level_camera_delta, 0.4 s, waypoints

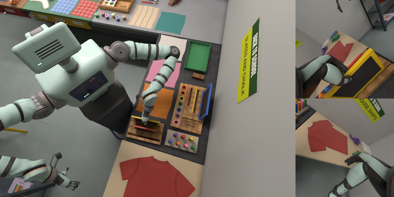R -441 797 -120, -8 99 9, 66 12 -75, 81, tips 13 -10 103, 18 89 104, 3 90 105. L -68 890 194, 0 100 0, 23 0 97, 5, tips 13 -30 104, 18 -47 105, 4 -48 106. Base. Camera 1049, -6 93 36, 100 6 0

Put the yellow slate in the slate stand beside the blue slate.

R500500500 L508445502500496500495t502480492i499512495m500509496 B500500500
